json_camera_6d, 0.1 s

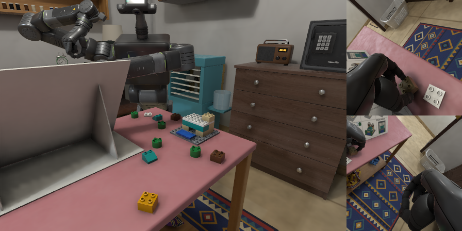R -411 -241 850, 0 93 37, -53 31 -79, 0, tips 17 42 104, 20 52 106, 6 45 66, -10 42 59, -22 41 53. L -321 53 670, -1 93 36, 93 -13 35, 14, tips 15 -26 124, 15 -67 125, 6 -43 67, -10 -40 59, -21 -40 53. Base. Camera 317, 0 -93 -36
{"right": {"position": [-0.411, -0.241, 0.850], "rotation": [0.850, 0.195, -0.490, -0.527, 0.309, -0.791], "gripper": 0.000, "thumb": [0.017, 0.042, 0.104], "index": [0.020, 0.052, 0.106], "middle": [0.006, 0.045, 0.066], "ring": [-0.010, 0.042, 0.059], "little": [-0.022, 0.041, 0.053]}, "left": {"position": [-0.321, 0.053, 0.670], "rotation": [-0.369, -0.338, 0.866, 0.930, -0.127, 0.346], "gripper": 0.014, "thumb": [0.015, -0.026, 0.124], "index": [0.015, -0.067, 0.125], "middle": [0.006, -0.043, 0.067], "ring": [-0.010, -0.040, 0.059], "little": [-0.021, -0.040, 0.053]}, "base": [0.000, 0.000, 0.000]}

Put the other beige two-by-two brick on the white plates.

{"right": {"position": [-0.411, -0.241, 0.850], "rotation": [0.850, 0.195, -0.490, -0.527, 0.308, -0.792], "gripper": 0.000, "thumb": [0.019, 0.048, 0.101], "index": [0.022, 0.047, 0.103], "middle": [0.006, 0.044, 0.063], "ring": [-0.010, 0.043, 0.056], "little": [-0.021, 0.042, 0.052]}, "left": {"position": [-0.320, 0.017, 0.656], "rotation": [-0.369, -0.337, 0.866, 0.930, -0.126, 0.346], "gripper": 0.000, "thumb": [0.019, -0.059, 0.110], "index": [0.021, -0.034, 0.110], "middle": [0.006, -0.043, 0.064], "ring": [-0.010, -0.041, 0.057], "little": [-0.021, -0.041, 0.051]}, "base": [0.000, 0.000, -0.001]}
